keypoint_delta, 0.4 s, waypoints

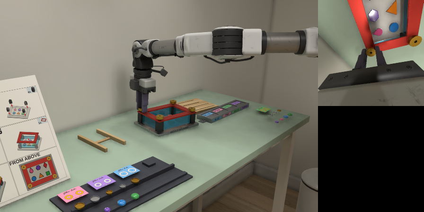R -53 428 1256, -1 100 0, 57 0 -82, 25. Base. Camera 499, 1 32 95, 100 -3 0

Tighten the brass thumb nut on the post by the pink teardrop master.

R500499500510500494490500506 B500500500
